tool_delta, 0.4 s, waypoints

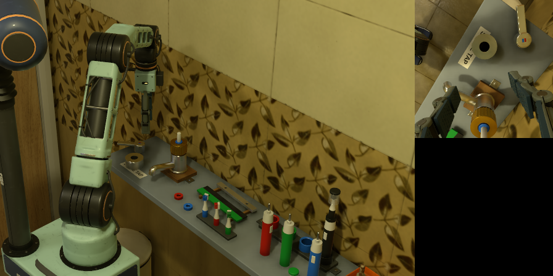R -156 1010 1834, 0 100 0, 0 0 100, 76. Base. Camera 1181, 2 50 86, 100 -3 0

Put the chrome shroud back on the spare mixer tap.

R538510558500501417500
